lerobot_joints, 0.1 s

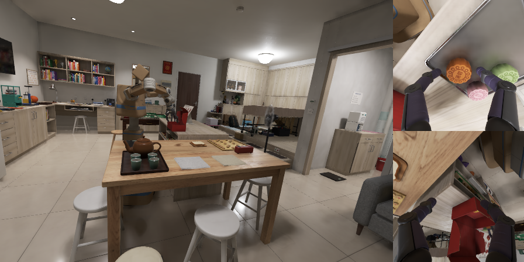R joints 119 47 -117 115 -51 10 10, 424 -211 142, 22 37 -90, -86 51 0, 89, tips 0 -53 146, 0 53 147. L joints 109 54 -127 93 -58 6 16, 429 415 28, 13 -5 -99, 39 92 0, 70, tips 0 44 146, 0 -43 146. Torso joints 456. Base. Camera 444 -1856 386, 14 97 -19, 99 -12 9
{"right_j1.pos": 119.0, "right_j2.pos": 47.4, "right_j3.pos": -117.2, "right_j4.pos": 115.0, "right_j5.pos": -50.7, "right_j6.pos": 9.7, "right_j7.pos": 10.5, "right_grip.pos": 71, "right_thumb_x.pos": 0.0, "right_thumb_y.pos": -53.0, "right_thumb_z.pos": 146.2, "right_index_x.pos": 0.0, "right_index_y.pos": 52.6, "right_index_z.pos": 147.0, "left_j1.pos": 108.7, "left_j2.pos": 54.1, "left_j3.pos": -127.2, "left_j4.pos": 93.0, "left_j5.pos": -58.1, "left_j6.pos": 6.3, "left_j7.pos": 15.7, "left_grip.pos": 56, "left_thumb_x.pos": 0.0, "left_thumb_y.pos": 43.8, "left_thumb_z.pos": 146.1, "left_index_x.pos": 0.0, "left_index_y.pos": -42.9, "left_index_z.pos": 146.4, "t1.pos": 456.3, "forward.pos": 0.0, "left.pos": 0.0, "turn_left.pos": 0.0}

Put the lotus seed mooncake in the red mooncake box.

{"right_j1.pos": 119.0, "right_j2.pos": 47.4, "right_j3.pos": -117.2, "right_j4.pos": 115.0, "right_j5.pos": -50.6, "right_j6.pos": 9.7, "right_j7.pos": 10.5, "right_grip.pos": 71, "right_thumb_x.pos": 0.0, "right_thumb_y.pos": -52.4, "right_thumb_z.pos": 146.1, "right_index_x.pos": 0.0, "right_index_y.pos": 53.0, "right_index_z.pos": 147.0, "left_j1.pos": 108.7, "left_j2.pos": 54.2, "left_j3.pos": -127.2, "left_j4.pos": 93.0, "left_j5.pos": -58.1, "left_j6.pos": 6.3, "left_j7.pos": 15.7, "left_grip.pos": 48, "left_thumb_x.pos": 0.0, "left_thumb_y.pos": 38.8, "left_thumb_z.pos": 146.1, "left_index_x.pos": 0.0, "left_index_y.pos": -37.9, "left_index_z.pos": 146.4, "t1.pos": 456.3, "forward.pos": 0.0, "left.pos": 0.0, "turn_left.pos": 0.0}
